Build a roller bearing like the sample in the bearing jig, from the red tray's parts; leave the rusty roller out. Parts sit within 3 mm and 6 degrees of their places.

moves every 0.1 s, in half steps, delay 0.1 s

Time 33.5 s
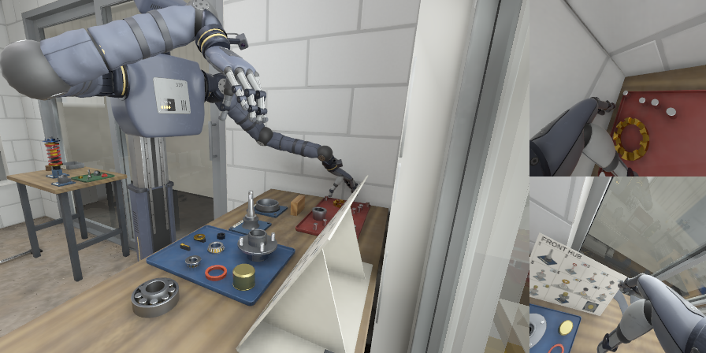C514 R488503385500600500575500433096t515488623i521606624m504606625r487607622l472604602e403485368 L594593537500600500403500474096t515519619i521388622m504386621r487386617l472390599e500530569

hold
Ll500498498
Lt500499501i501499499m501502500r500509502l500498499
Lt500496503i502503501m502504502r500536501l501520508
Lt500494503i502505502m502506503r501565478l504554502
Lt500493503i502503501m502506503r503562454l507568475
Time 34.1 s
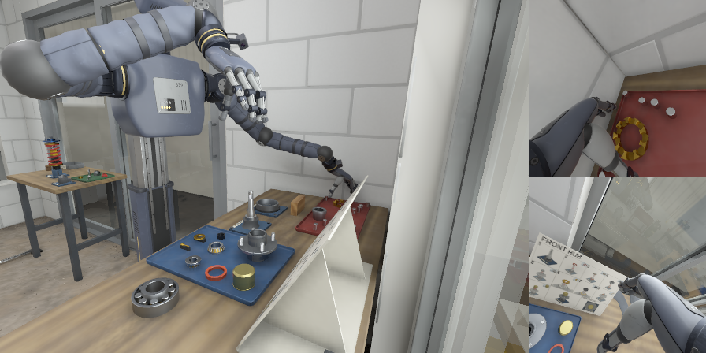C514 R488503385500600500575500433096t515488623i521606624m504606625r487607622l472604602e403485368 L594593537500600500403500475096t515519620i522391623m504388622r487399620l472394601e500530569

Lt500496502i501500500m501504502r506535454l506547455
Ll505517461
Lr499501489l501502483
Lr500500494l501500494
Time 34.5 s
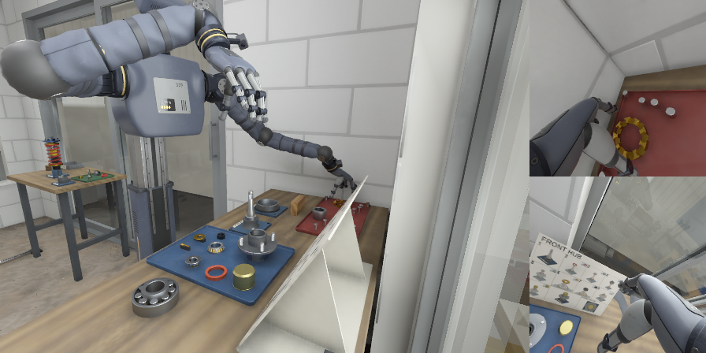C514 R488503385500600500575500433096t515488623i521606624m504606625r487607622l472604602e403485368 L594593537500600500403500475096t515513623i523397625m506393625r490460571l478461563e500530569

L500508500t500495501i500501500m500503500r500500496
L500520502t500487503i500505501m500507501r500500497l501500497
L500530502t500495501i500501500m500503500r500500499l500500499
L500530500t500489503i500502501m500506501r500499498l500499498
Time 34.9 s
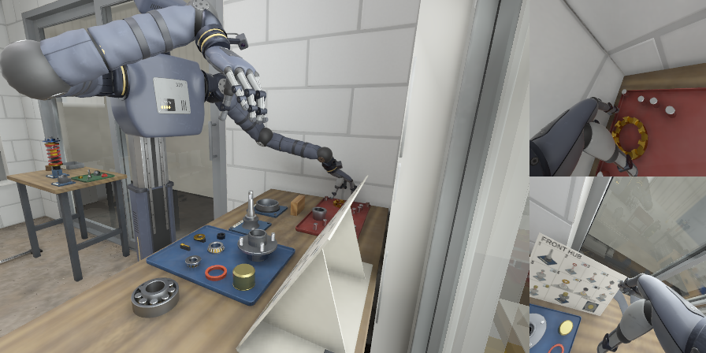C514 R488503385500600500575500433096t515488623i521606624m504606625r487607622l472604602e403485368 L594596538500600500403500474095t515508624i523401626m506396625r490460566l479461560e500530569

L500526500t500504499i501494498m501500500r500499500l500499501
L500522500t500498501i501496499m500503500l500499500
L500516500t500507498i501496498m500498499r500500501l500500501
Lm500498500
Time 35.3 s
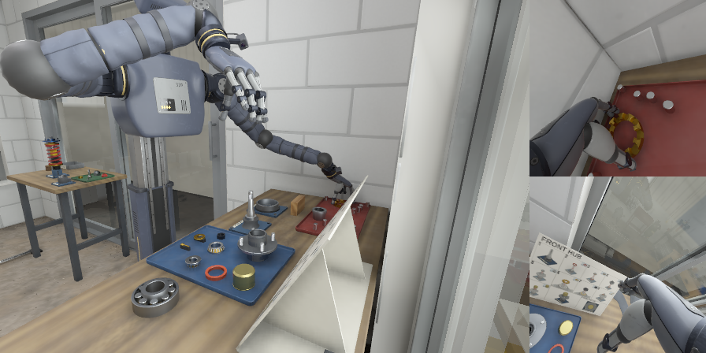C514 R488503385500600500575500433096t515488623i521606624m504606625r487607622l472604602e403485368 L594602538500600500403500475089t515504625i524399626m507400625r490459566l479460559e499533565

Li500499500m500498500
hold
hold
Lt500491500i500510500m500508500
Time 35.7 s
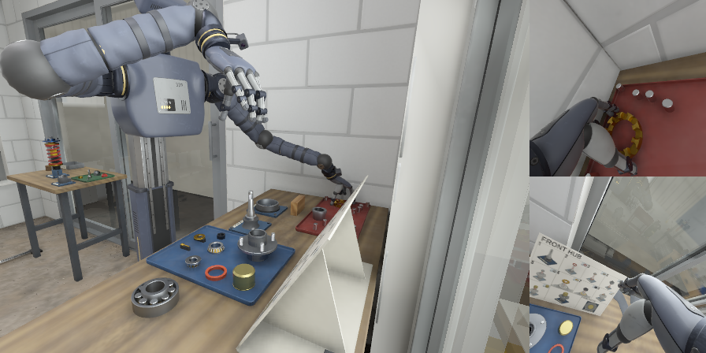C514 R488503385500600500575500433096t515488623i521606624m504606625r487607622l472604602e403485368 L594602538500600500403500475095t515508624i524398626m506398625r490460566l479461559e499533565

Lt500487500m500512500
Lt500488500i500509499m500512500
Lt500500501i500497500m500499500
Lt500492502i499501501m500502500r500500498l500500499
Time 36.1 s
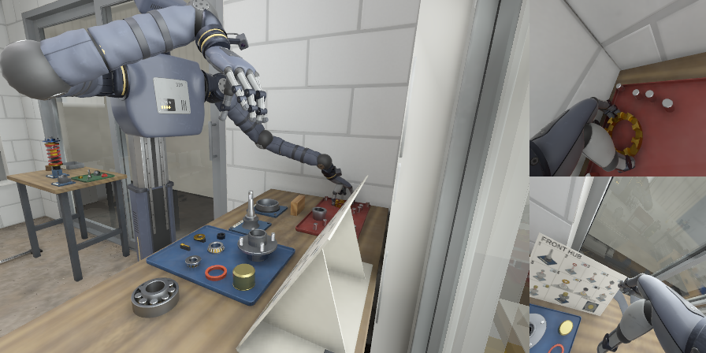C514 R488503385500600500575500433096t515488623i521606624m504606625r487607622l472604602e403485368 L594603538500600500403500475079t515500624i524407625m506406625r490460566l479461559e499533565

Lt501482501i499505501m500506500r500500497l500500497
Lt501477500i499509501m500510500l501500497
Lt501480500m500511500r500500497
Lt500480499i499510501m500513499r500500497l501499498
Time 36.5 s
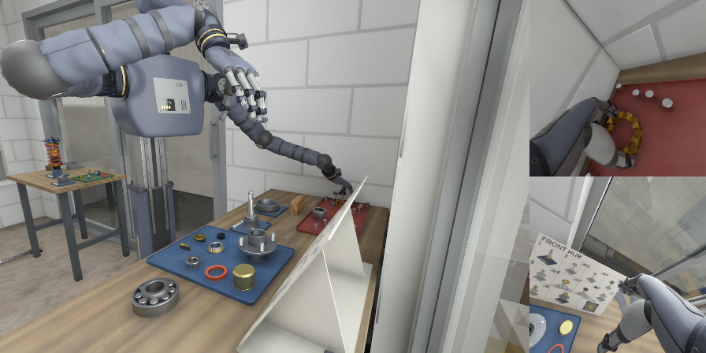C514 R488503385500600500575500433096t515488623i521606624m504606625r487607622l472604602e403485368 L594602538500600500403500475077t516497625i524405626m506405625r490460563l479461557e499533565

Ll500500498
Lr500500497l500500498
Lt500480500l500500498
Lm500512500r500500497l500499498
L498490500
L496474500
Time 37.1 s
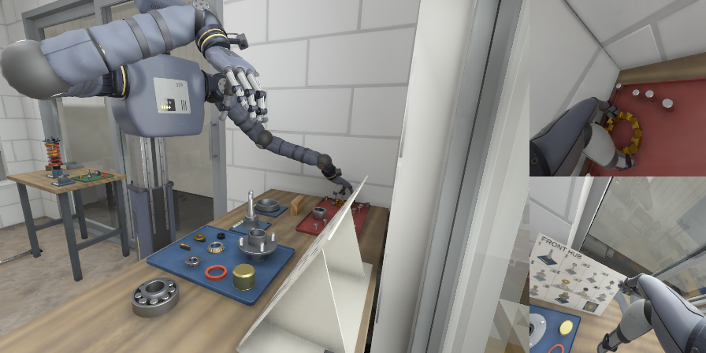C514 R488503385500600500575500433096t515488623i521606624m504606625r487607622l472604602e403485368 L594603538500600500403500475077t515498625i524406626m506406625r491460559l479460553e499533565

L488450498r499499498l500499498
L472428494e492470548
L446418489500502500500
L420420485r500498499
